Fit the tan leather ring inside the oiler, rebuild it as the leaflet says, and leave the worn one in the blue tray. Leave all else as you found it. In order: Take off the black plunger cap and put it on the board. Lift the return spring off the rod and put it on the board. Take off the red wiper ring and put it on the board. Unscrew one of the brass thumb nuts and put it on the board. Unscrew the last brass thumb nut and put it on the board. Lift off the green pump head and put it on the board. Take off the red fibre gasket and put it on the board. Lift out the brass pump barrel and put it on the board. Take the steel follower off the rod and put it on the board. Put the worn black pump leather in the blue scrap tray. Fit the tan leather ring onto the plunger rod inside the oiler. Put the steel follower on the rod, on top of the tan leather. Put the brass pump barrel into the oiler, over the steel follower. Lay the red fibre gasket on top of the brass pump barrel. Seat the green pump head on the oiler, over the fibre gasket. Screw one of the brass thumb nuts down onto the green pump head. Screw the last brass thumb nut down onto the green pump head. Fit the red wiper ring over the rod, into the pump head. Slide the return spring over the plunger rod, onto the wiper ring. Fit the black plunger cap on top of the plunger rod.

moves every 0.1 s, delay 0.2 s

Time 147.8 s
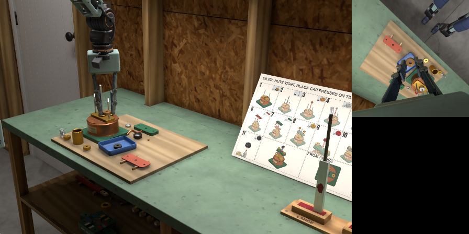C521 R447613576501600500403501476027e412488517

R487485548501483500500
R487488548501483500500
R487490548501484500500
R487493549501484500500
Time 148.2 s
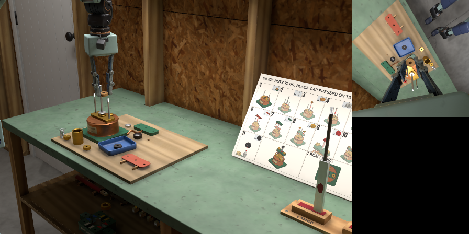C521 R442605596500600500412500453027e414491525

R488496545500485500500
R491499535500489500500e507516523
R493501523501493499500e505511514
R497501511e502505506
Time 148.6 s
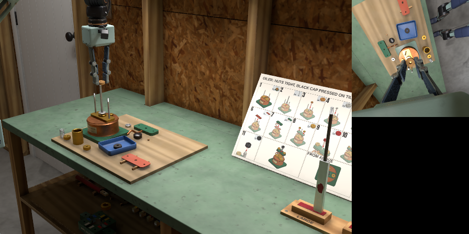C521 R436601616499600499425499433027e418498538

R499500504501499500500
hold
hold
hold
